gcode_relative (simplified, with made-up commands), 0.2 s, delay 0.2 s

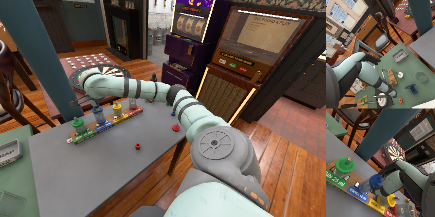R 568 -230 119, 0 0 -100, 96 -27 0, 33, tips 13 15 105, 17 62 106, 3 61 106. L 516 205 284, 0 0 -100, -100 0 0, 81, tips 13 10 103, 18 -89 104, 3 -90 105. Base. Head -52 37. Camera 118 -69 515, 40 -63 -67, -78 -61 11

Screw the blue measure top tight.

T1 G91 G1 X0.6 Y0.7 Z0.0 A-0.1 B-0.3 C-10.7 S18.4
T2 G91 G1 X0.0 Y0.5 Z-0.1
